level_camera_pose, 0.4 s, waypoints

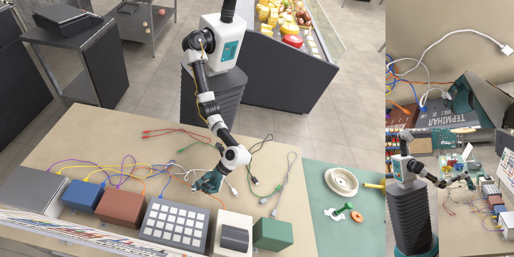R 69 840 396, -89 26 -38, 31 95 -6, 0, tips 15 36 124, 16 58 126, 7 45 63, -11 43 56, -23 42 51. Base. Camera 910, 5 75 66, 100 -7 0
R517710349411526462531595494000t500500500i500500500m500500500r500500500l500500500 B500500500

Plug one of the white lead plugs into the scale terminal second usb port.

R515710349411526462531595494000t501511496i502488495m500500501r501500500l501499501 B502502504
